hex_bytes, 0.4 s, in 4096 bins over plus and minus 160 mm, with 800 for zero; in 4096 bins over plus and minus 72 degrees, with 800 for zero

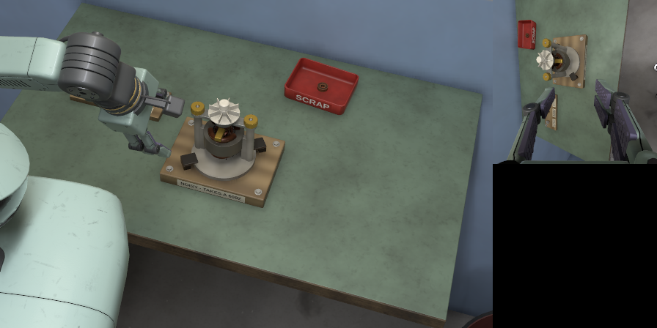R -107 916 814, 28 88 38, -23 45 -86, 60. Base. Camera 1166, 2 78 63, 100 -3 0

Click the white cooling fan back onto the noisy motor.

7F382F7DB80A8048007F7800800800
